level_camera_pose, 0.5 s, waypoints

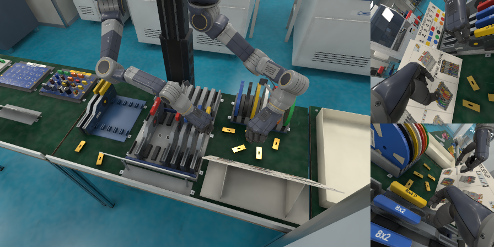R 23 791 549, 2 100 -2, 95 -2 -32, 19, tips 14 29 124, 23 63 126, 7 63 125, -10 43 56, -22 41 51. L 219 713 443, 8 99 -15, 88 0 47, 17, tips 15 -24 124, 15 -69 125, 6 -43 74, -10 -40 66, -22 -39 60. Base. Camera 1716, -5 80 59, 100 7 0
R506698387502600498595498468019t500500500i500500500m500500500r500500500l500500500 L555678361508599485588500547017t500500500i500500500m500500500r500500500l500500500 B500500500

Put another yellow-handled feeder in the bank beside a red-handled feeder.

R491684394502600498595498469022t500499500i501502500m500501500r500497506l501498505 L555678361508599485588500547018m500500499l500500499
